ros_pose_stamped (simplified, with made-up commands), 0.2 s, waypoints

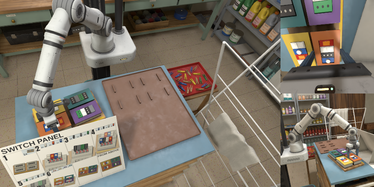R 556 -363 921, -1 -3 -100, 98 19 -2, 85. Base. Camera 1052 -190 1779, -51 28 -81, 35 93 10
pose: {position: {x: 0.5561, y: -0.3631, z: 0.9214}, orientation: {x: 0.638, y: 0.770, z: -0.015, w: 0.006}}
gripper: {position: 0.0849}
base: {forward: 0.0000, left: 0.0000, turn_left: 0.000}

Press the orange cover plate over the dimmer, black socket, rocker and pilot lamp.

pose: {position: {x: 0.5561, y: -0.3631, z: 0.9212}, orientation: {x: 0.638, y: 0.770, z: -0.015, w: 0.006}}
gripper: {position: 0.0999}
base: {forward: -0.0002, left: 0.0000, turn_left: 0.000}
